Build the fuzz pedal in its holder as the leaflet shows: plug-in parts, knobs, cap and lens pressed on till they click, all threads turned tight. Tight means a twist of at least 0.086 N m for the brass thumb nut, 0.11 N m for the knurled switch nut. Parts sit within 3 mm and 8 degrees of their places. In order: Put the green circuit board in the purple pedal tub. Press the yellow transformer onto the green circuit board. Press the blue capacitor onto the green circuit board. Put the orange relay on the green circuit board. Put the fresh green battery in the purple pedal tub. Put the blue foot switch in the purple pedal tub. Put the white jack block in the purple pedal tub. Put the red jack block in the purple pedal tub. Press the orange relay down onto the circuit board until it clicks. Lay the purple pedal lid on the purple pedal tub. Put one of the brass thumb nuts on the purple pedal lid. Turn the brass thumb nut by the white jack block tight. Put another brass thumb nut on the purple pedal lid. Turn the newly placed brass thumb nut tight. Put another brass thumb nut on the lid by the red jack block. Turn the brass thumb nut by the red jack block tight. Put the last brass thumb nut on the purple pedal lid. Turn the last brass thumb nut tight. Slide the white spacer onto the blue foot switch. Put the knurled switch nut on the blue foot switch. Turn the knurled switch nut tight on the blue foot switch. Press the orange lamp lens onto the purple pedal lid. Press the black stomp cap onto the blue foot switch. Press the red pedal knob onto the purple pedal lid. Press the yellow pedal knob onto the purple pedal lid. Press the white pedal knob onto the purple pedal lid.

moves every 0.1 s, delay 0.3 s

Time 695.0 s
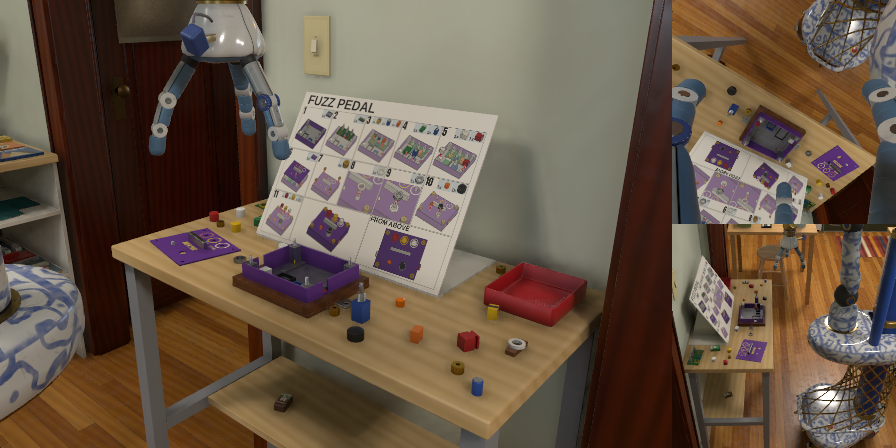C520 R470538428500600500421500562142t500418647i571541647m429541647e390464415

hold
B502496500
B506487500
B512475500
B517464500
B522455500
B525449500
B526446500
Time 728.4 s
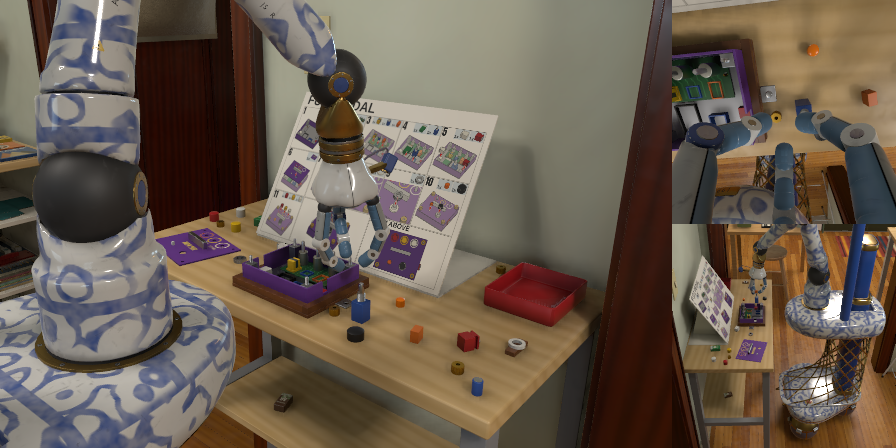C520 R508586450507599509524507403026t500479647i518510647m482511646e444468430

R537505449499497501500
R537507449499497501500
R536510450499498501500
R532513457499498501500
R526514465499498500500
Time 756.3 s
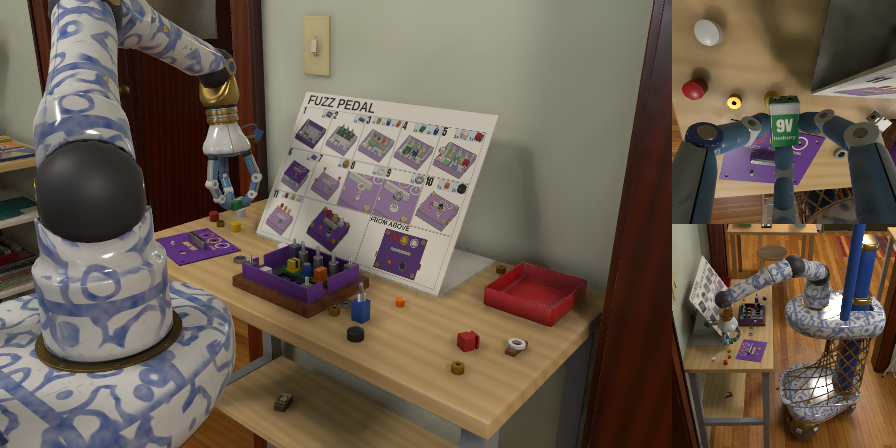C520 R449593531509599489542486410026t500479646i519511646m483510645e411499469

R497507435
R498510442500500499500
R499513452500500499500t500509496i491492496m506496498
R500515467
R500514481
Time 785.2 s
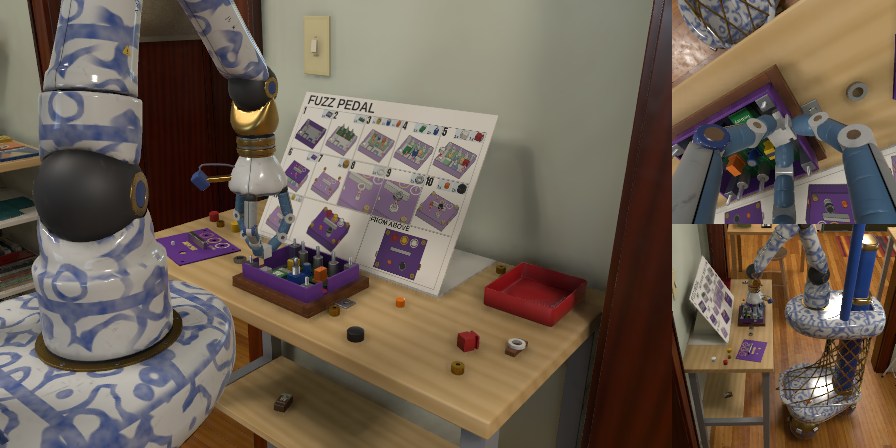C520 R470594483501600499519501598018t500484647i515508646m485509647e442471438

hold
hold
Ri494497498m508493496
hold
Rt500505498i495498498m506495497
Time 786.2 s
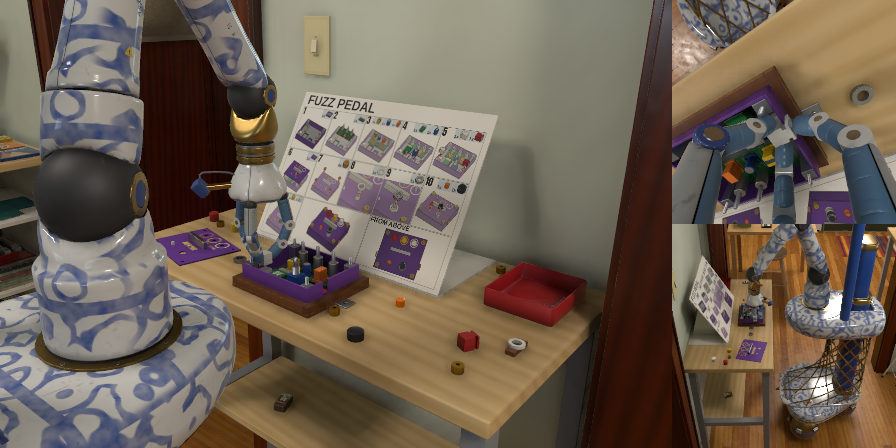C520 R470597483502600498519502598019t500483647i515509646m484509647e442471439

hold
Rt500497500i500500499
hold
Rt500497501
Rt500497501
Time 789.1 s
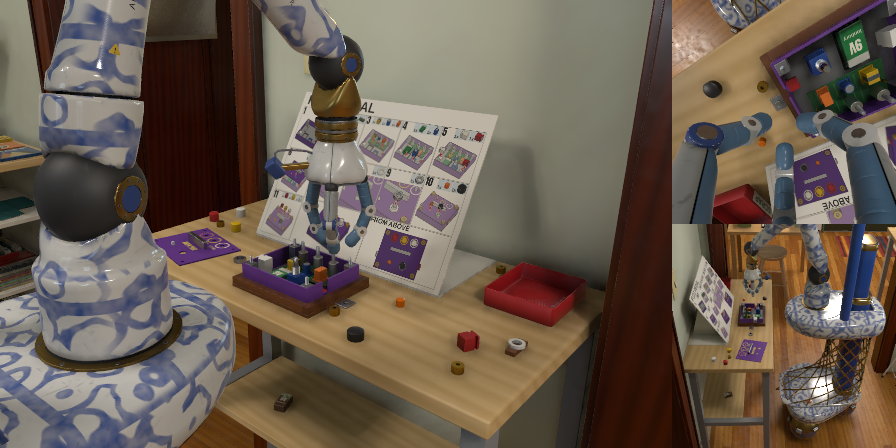C520 R504583459500600500517500598027t500479647i519511646m482511647e449468426

R551510462
R550514463
R543517469
R535520475500499499500
R522520484
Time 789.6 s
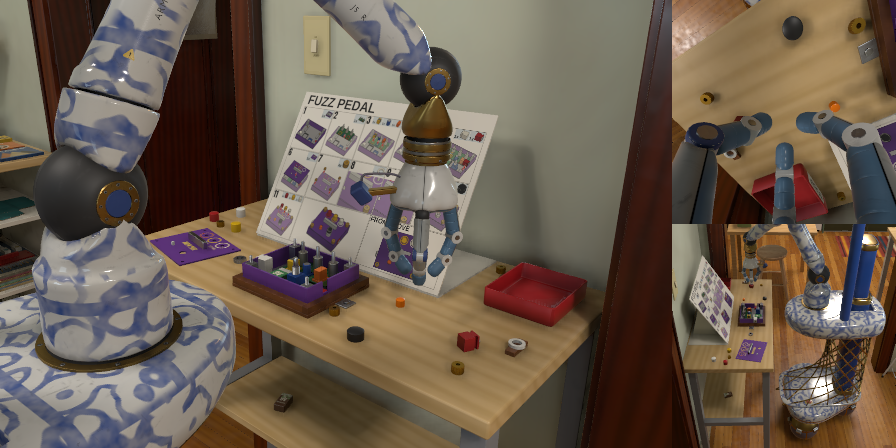C520 R532587439499600500516500599027t500479647i519511646m482511647e465473431

R512518492
R504511498
R501504500
hold
hold
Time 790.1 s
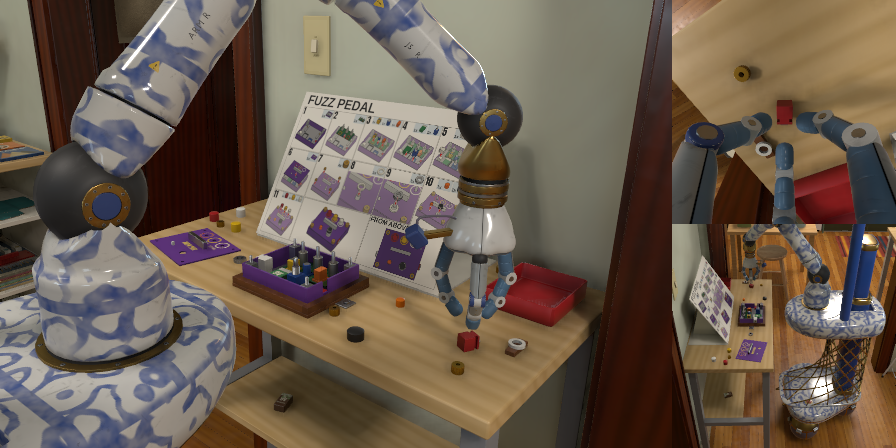C520 R545597429499600500515500599027t500479647i519511646m482511647e481482432

R500501501t500498500i501501500m498500499
R500503502
R500507501
R500510500
R500511500
R500511500
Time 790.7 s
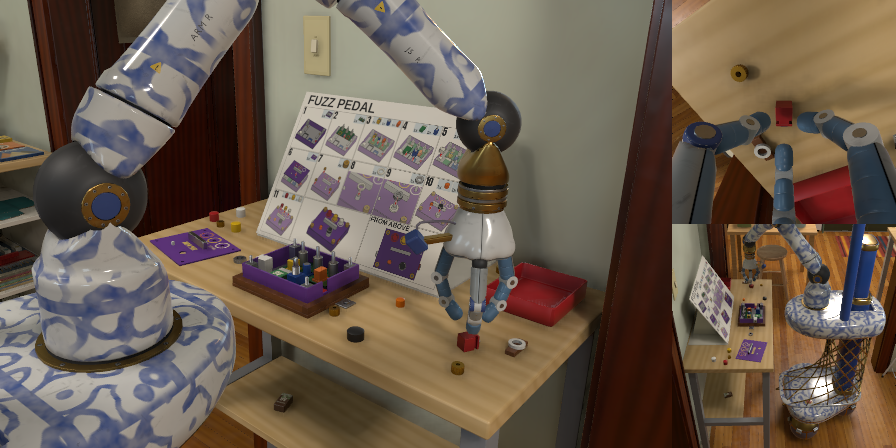C520 R545599429500600500515500599030t500477647i520511646m480511646e483483432

R500510500
R500507500
R500503500
R500501500
hold
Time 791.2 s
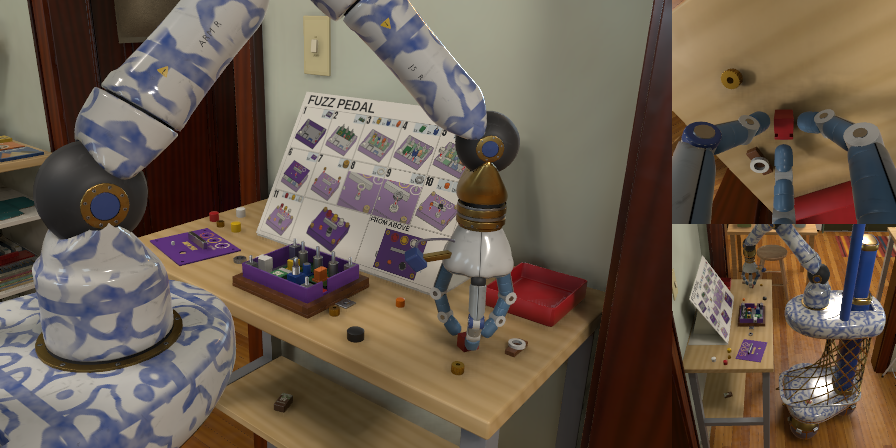C520 R545604429500600500515500599030t500477647i520511646m480511646e485486433

hold
Rt500503500i498499500m502499500
Rt500505500i496498500m503498500
Rt500505500i496498500m503498500
Rt500505500i496498500m504498500
Rt500505500i496497500
Rt500500499i500499500m504498501
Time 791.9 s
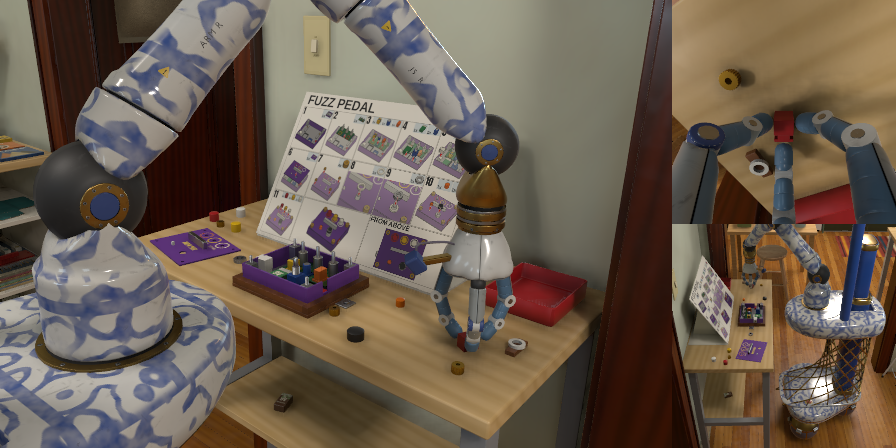C520 R545604429500600500515500599023t500481647i517510646m482510646e486486433

Rt500502499i498498499m501499500
Rt500506497i494496496m505497497
Rt500509496i490494495m507496495
Rt500508497
Ri492494496
hold
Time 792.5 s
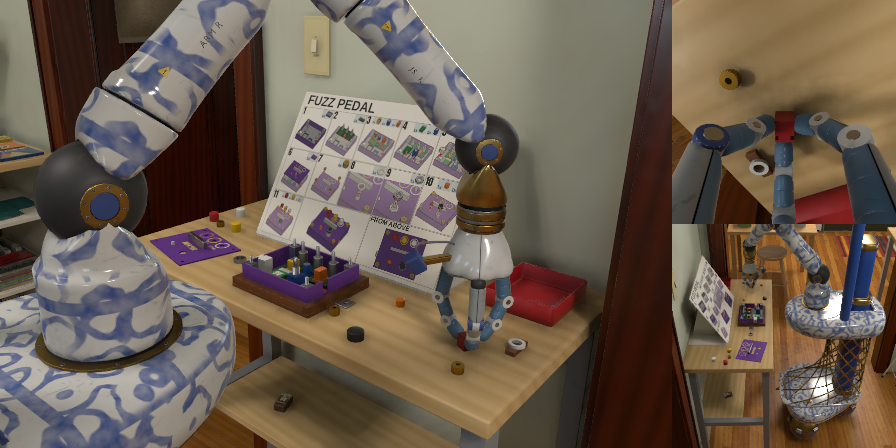C520 R545604429500600500515500599018t500484646i515509646m485508646e486486433

Rt500505498i495496497m504498498
R500498500m504498499
R499491500
R497483502500502500500
R486477509500509500500
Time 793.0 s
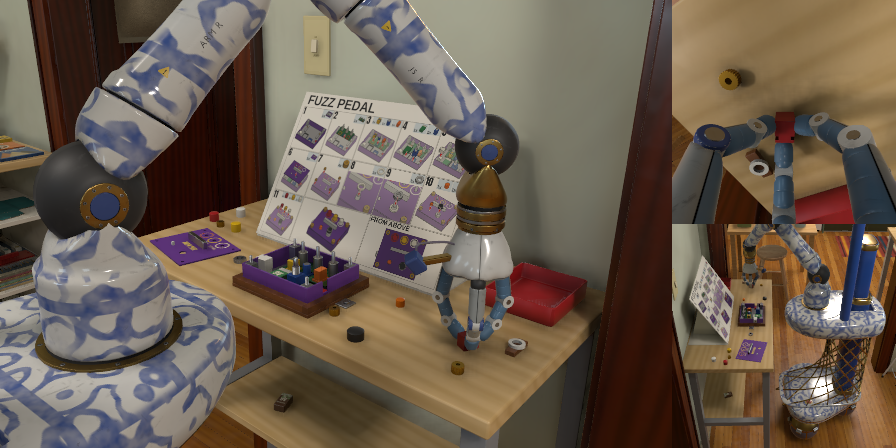C520 R545604429500600500515500599018t500484647i515510646m485509646e485486433

R474474517500516501500e468482507
R463476524500523501500e461481509
R454482530500529501500t500506498i493494497m506497497
R450488532500532501500t500506497i492494496m507496496
R449493533500532502500t500507497
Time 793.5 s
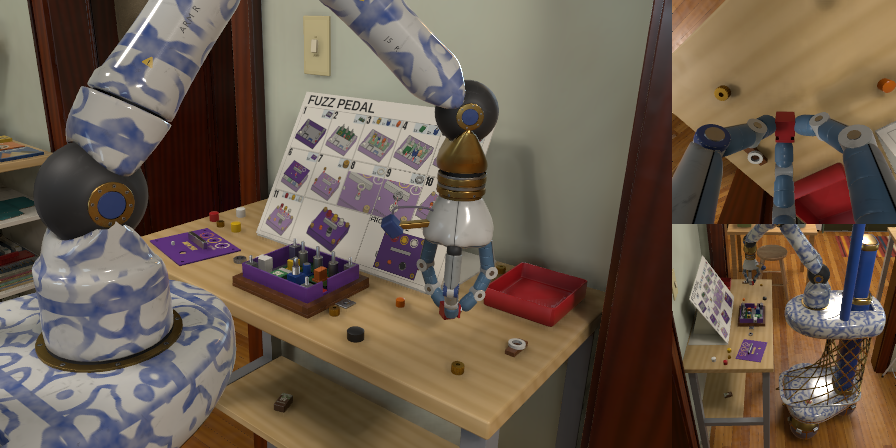C520 R535593436500600501537499593018t500484647i515510646m485509646e472478434

R449497534499532502500i492494496m506496497
R449500533499532502500
R454503528500529502500
R463506523500523502500
R476510516500515501500
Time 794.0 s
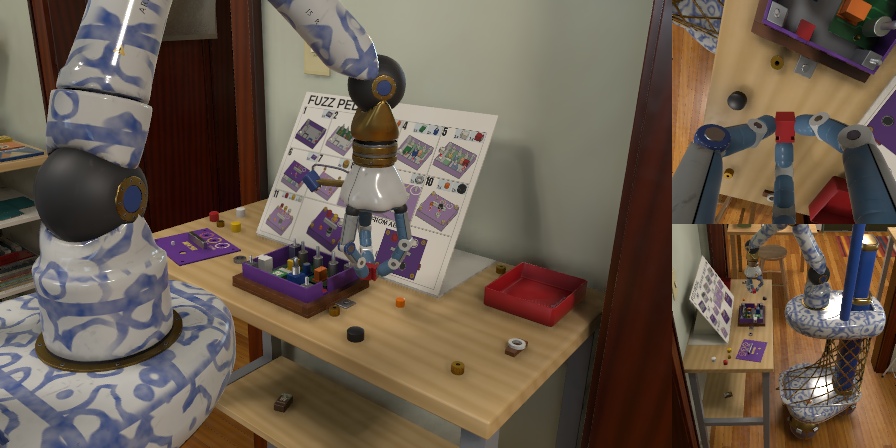C520 R507589453499600500583501556018t500484647i515509646m486508646e451471434

R487511509500509501500
R494507504t500506498i493494497m505497498e498503509
Rt500505498i494495497m503498498
hold
Rm504498498
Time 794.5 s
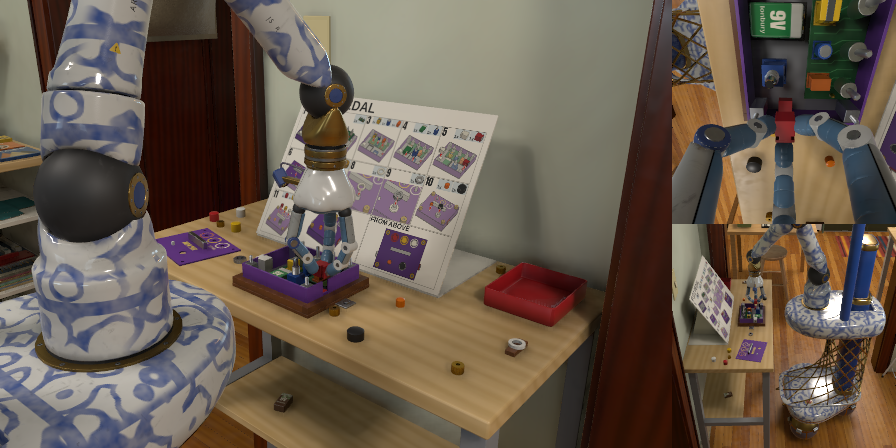C520 R495593461497600500594502533018t500484647i515509646m486508646e446471437

hold
R501501499500501500500
R501502499501502501500
R501502499m504497498
R501502500500501500500
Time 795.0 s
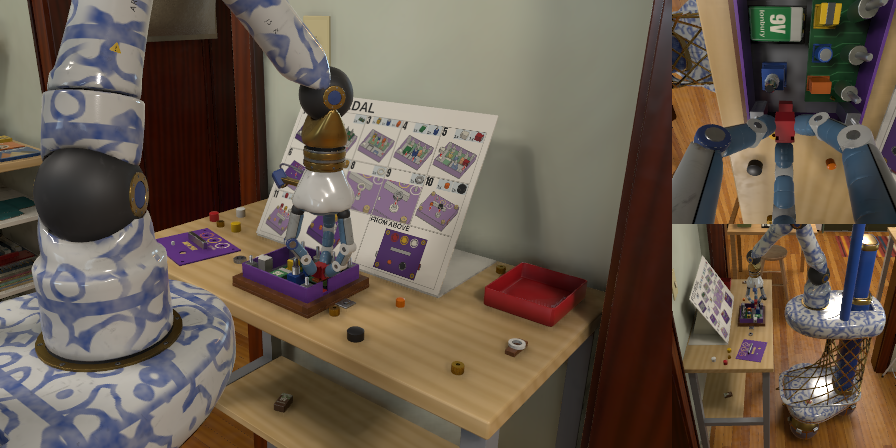C520 R495593461497600500595503532018t500484647i515509646m485509645e446471438

R500504500m505497498
R500506500t500506497i493494497
R500506500
R500505500
Ri493494496
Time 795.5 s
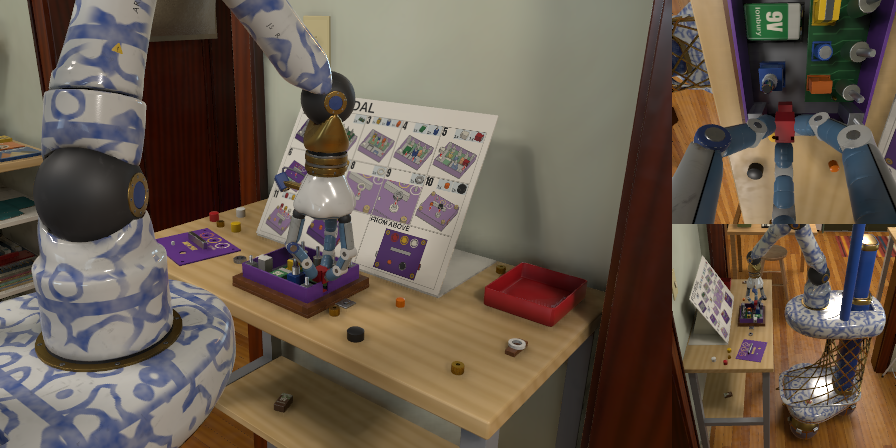C520 R496595461497600501595503531018t500484647i515509646m485508646e447472439

hold
hold
Rt500503499i496497498m503498499
Rt500501500i500500501m501500500
Rt500499500i501500500m499500500
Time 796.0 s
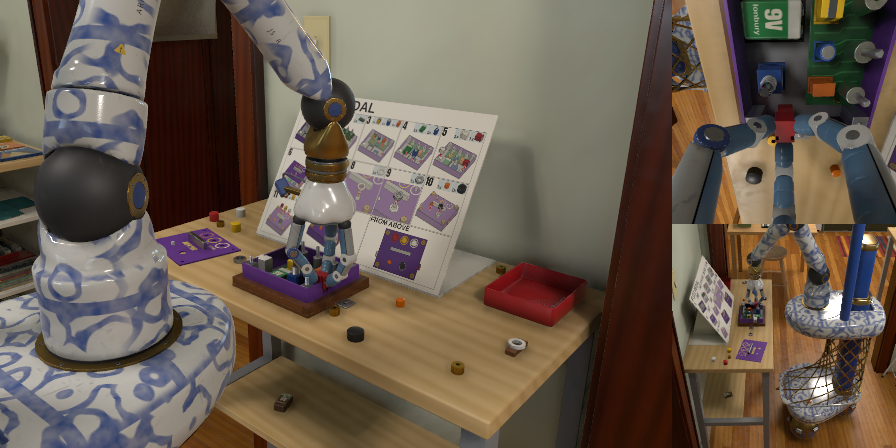C520 R496597460497600501595503531018t500484647i515509647m485508646e448473440

Rt500498500i501501500m498501500
Rt500497499i502501499
Rt500497500m498501500
Rt500497501
Rt500497501m500500499
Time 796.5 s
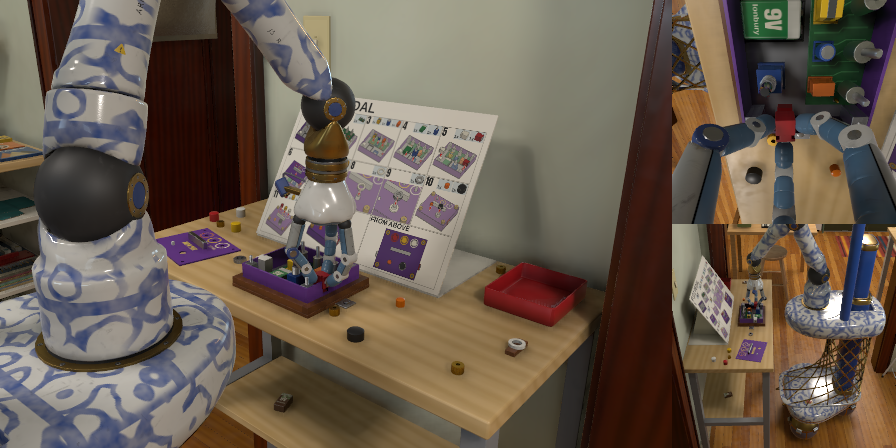C520 R496597461497600501595503531022t500482646i517511647m484510646e448473440

Rt500496501m501500500
hold
Rt500496501
Rt500496501
hold
R499499499t500495502
R499496499
R500492500
R500490500
R500492500t500501500
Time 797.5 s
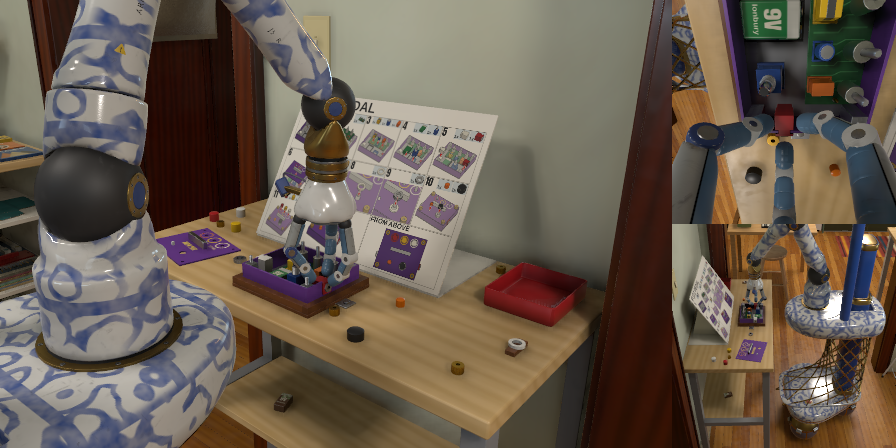C520 R496596461497600501595503531024t500480646i518511647m484510646e448472440

R500496500m499500500
Rt500502499m498500500
hold
hold
R499493502500499500500m499501501
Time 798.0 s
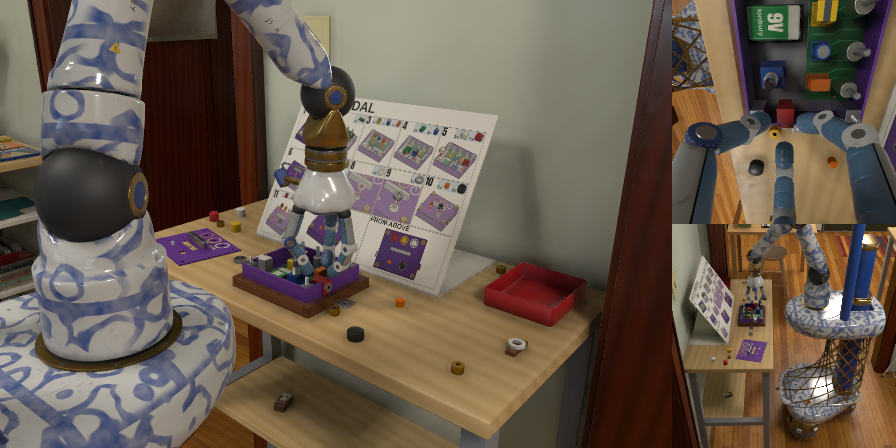C520 R496593461497600501595503531026t500478647i518511647m483510646e446471437

R498487507500497500500
R494487518500493499500
R490492529500489498500
R488500532500488498500
R489507529500489498500
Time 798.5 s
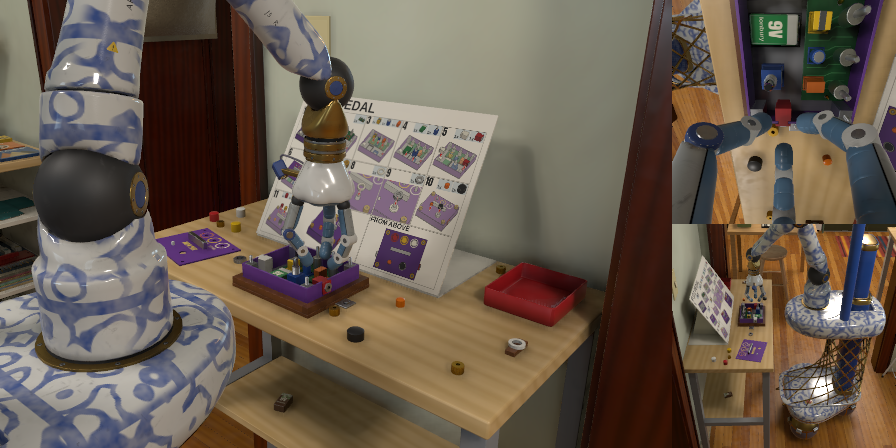C520 R494589464497600501593502536027t500479647i518511647m481511647e444470435

R494512518500493499500
R497514507
R500509501
hold
hold
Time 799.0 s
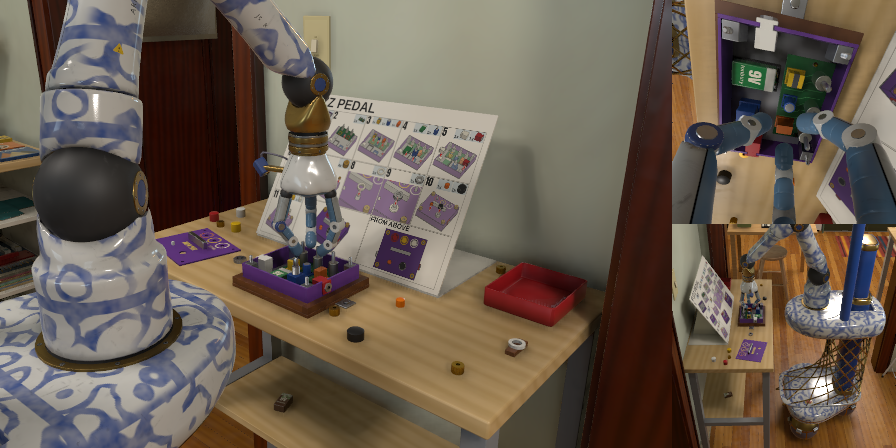C520 R490592476500600499587500550027t500479647i518511647m481511647e442472441

R499503499
R499507499
R500508499
R500506500
R500505500
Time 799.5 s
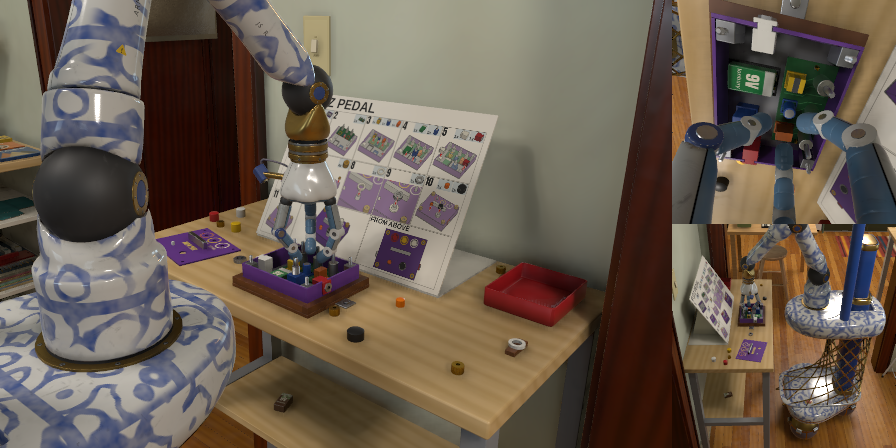C520 R490595476500600500587500550027t500479647i518511647m481511647e443473443

R500504500
R500504500
R500506500501500500500
R500507500
R500507501m497502502
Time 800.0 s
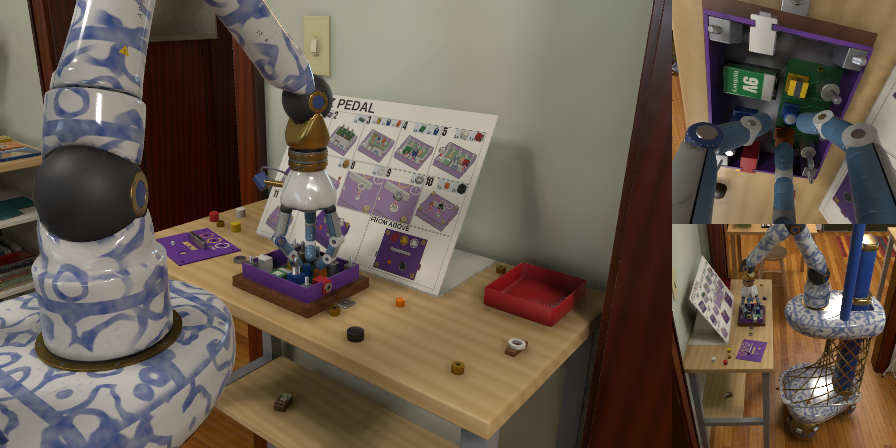C520 R490597476500600500587500550026t500479647i518511647m482510646e444474445

R499507501m496503503
Rm495504505
R499501500m494504505
R499496500i501503501m493505506
R499492500m492505505
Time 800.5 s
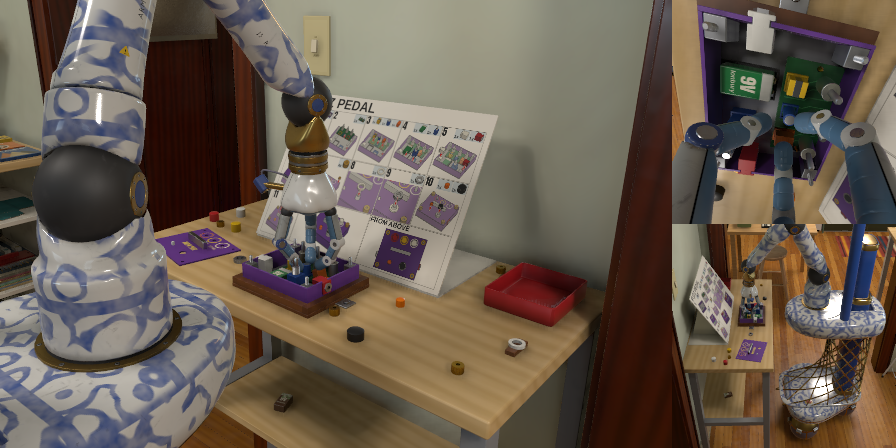C520 R490598476501600501587499550023t500479647i518509646m485508643e444475445

R500490500i501500500m494504503
R500493500i500499500m500501500
R500497500m503498498
hold
hold
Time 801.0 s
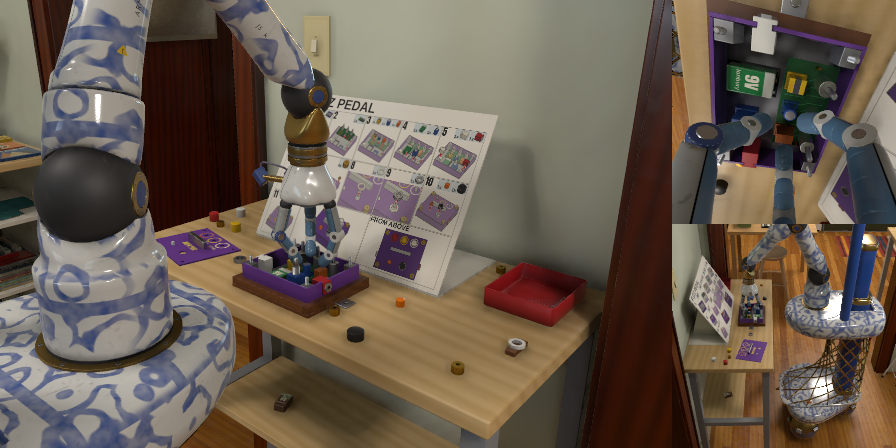C520 R490595476500600501587500550030t500479647i519511647m478513649e444473443

R500497500t500503500i498499500m504497499
R500494500t500505500i496498500m505497499
R500492500500499500500t500505500i496497500m505497500
R501492500500498500500t500505500i496497500m504498500
R504494498500491500500t500505500i495497500m504498500
R507497496500484500500t500505500i495498500m505497500
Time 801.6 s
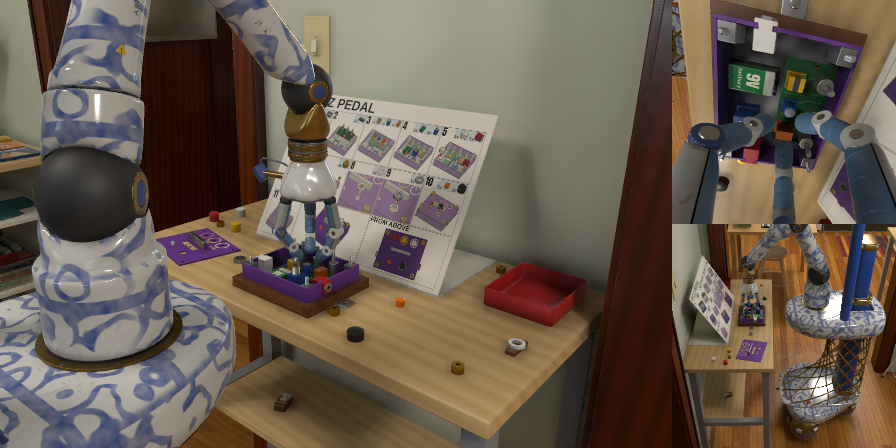C520 R490593476500600501587500550022t500481647i517510647m483509647e443472441

R509501495499482500500t500505500i495498500m505497500e504501501
R508504496499483500500t500505500i495497500m505497500e504503504
R506506497500487500500t500505500i495497500m505497500e505502504
R504507497500491500500t500505500i495497500m505497500
R502507498500495500500t500504498i495497497m505497497
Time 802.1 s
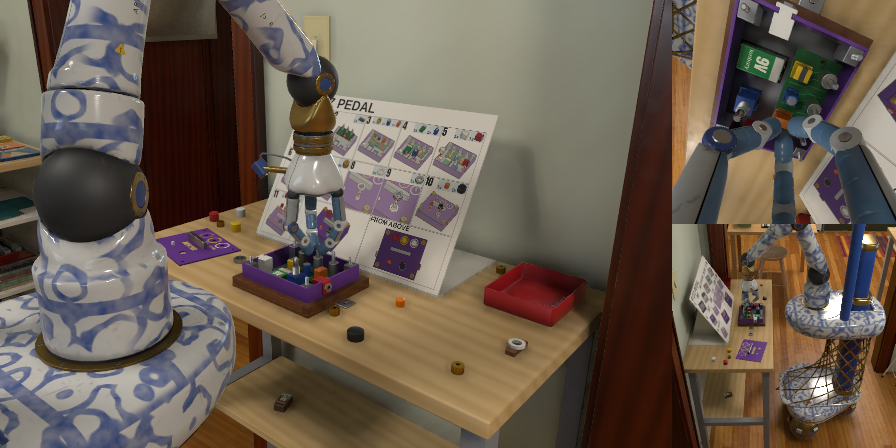C520 R493591474500600500573500568005t500490647i510506647m490505647e445472440

R501506500500498500500t500505497i493496496m507496496
R500504500t500506497
hold
hold
Rt500505498
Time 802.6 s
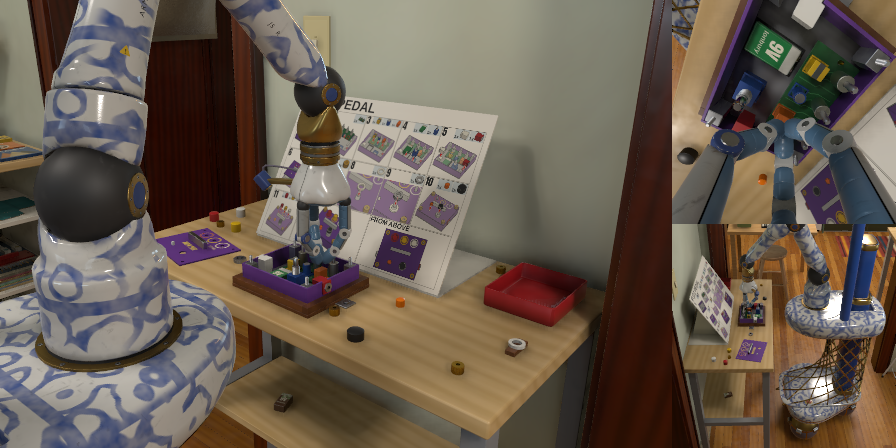C520 R494595473500600500564500577000t500493647i506504647m493504647e447473442

hold
R500503500
R500506500
R500507500
R500505500m506497497
R500504500t500504498
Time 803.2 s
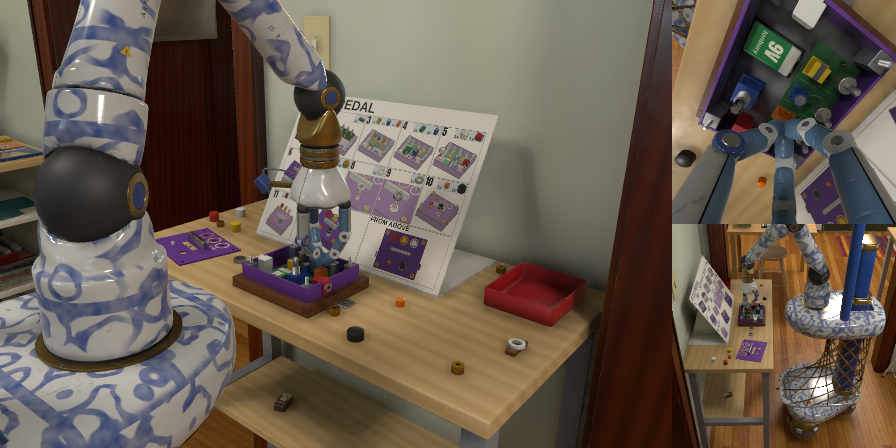C520 R494596474500600500564500577000t500493647i506504647m493504647e447474443

R500506500t500513493i483490489m517490489
R500508500t500523485i472483477m528484477
R500509500t500527481i468481470m532481470
R500509500i468481471m532481471
hold
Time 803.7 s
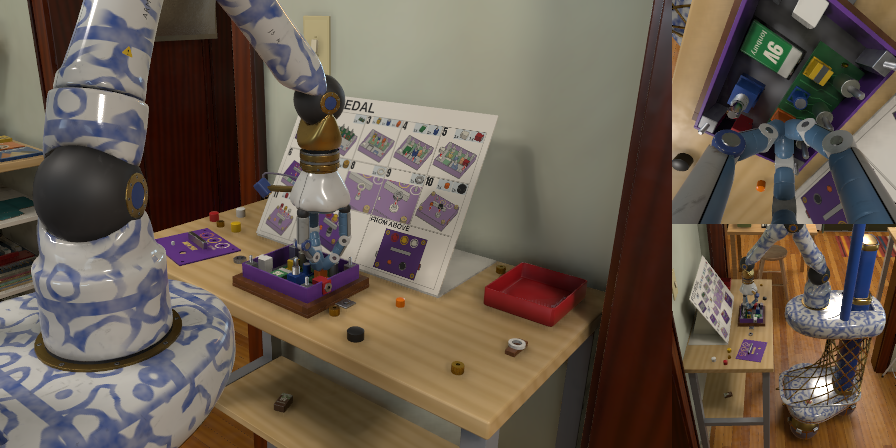C520 R494597474500600500564500577000t500494647i506504647m494504647e448474444

Ri469481472
hold
hold
R501510500
R501512500
hold
R500513500
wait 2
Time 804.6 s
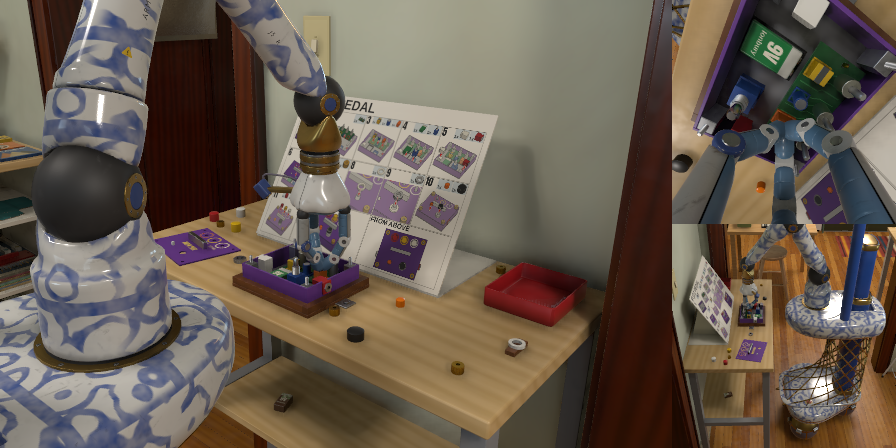C520 R494598473500600501564500577000t500495646i505504646m495504646e448474444

R501509500
R501504500
R500501500
R500497500500500499500
R500493500
R500492500
R501495500
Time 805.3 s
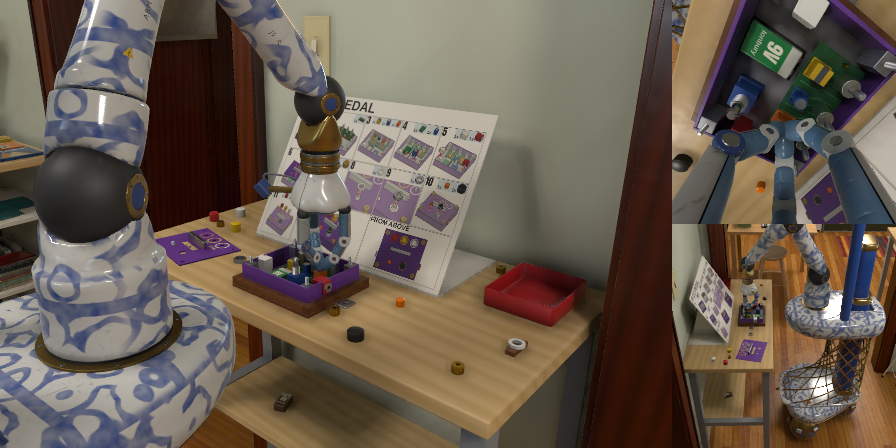C520 R494597474500600500564500577000t500495646i505504646m495504646e448474443

hold
R500500500
hold
Rt500523484i471483475m529483475
Rt500517489i478487483m522487483
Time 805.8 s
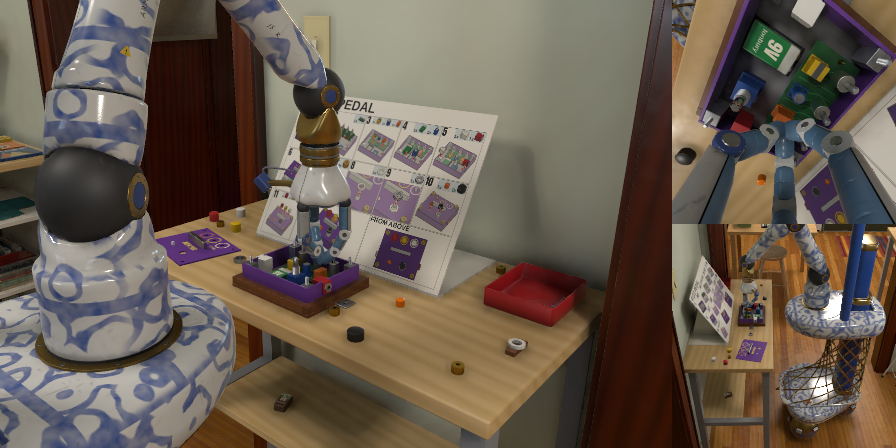C520 R494595474500600500564499577000t500495646i505504646m495504646e447473442

R499500500t500510493i486492490m514492490
Rt500503498i494497497m506497497
Rt500502498i496499498m504499498
hold
Rt500503498i496498497m504498497
hold
R497498503t500501499i498499498m502499498
R491494508500501500500t500493500i505503500m495504500
R480491516500502500500t500484501i513508501m487508501
R467491527500504500500t500483501i515509501m485509501
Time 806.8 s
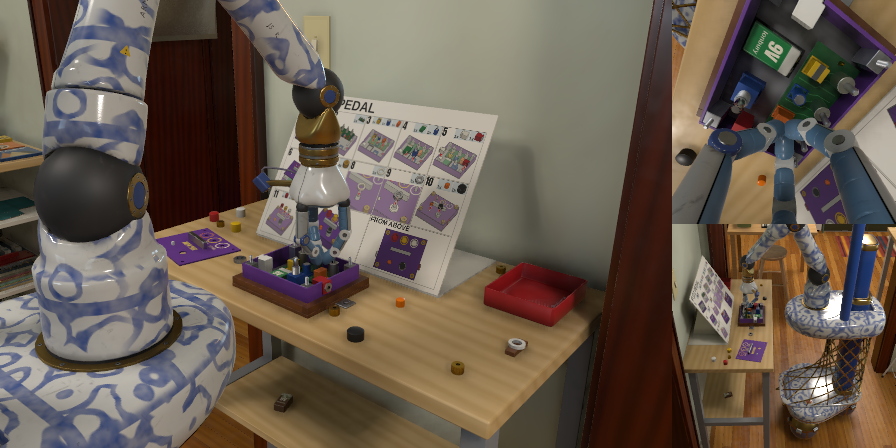C520 R494595474500600500564499577000t500493646i506505646m493504646e447473442

R457494535500505501500t500489500i511506500m489506500
R451496540500506501500
R449498542500506500500t500499500m499500500e474506512
R448500543501506500500e472509515
R448502543501506501500t500501500i500499500
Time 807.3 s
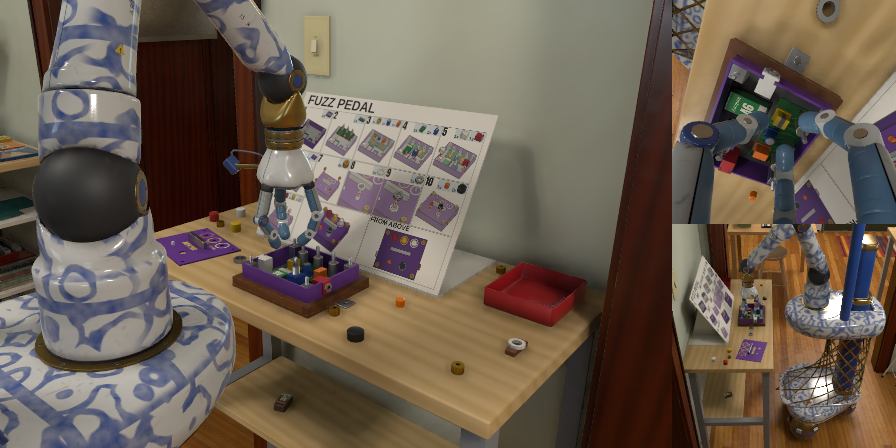C520 R478591487500600500569500572033t500475646i521513647m479513647e440472441

R448504543501507501500i499499500m501499500
R451507540501506501500t500501500
R456509536501505501500
R466511528501504501500
R479512519
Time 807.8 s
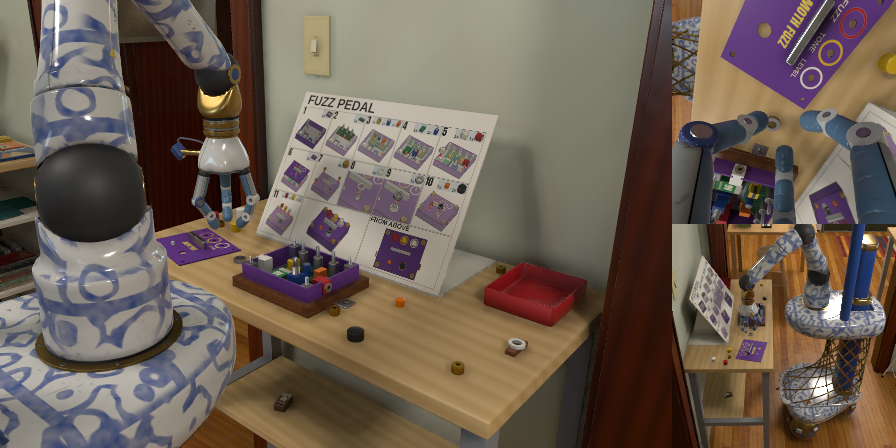C520 R446593512500600500578500563033t500476646i521512646m479512647e423479452

R489510510501501500500
hold
hold
hold
hold
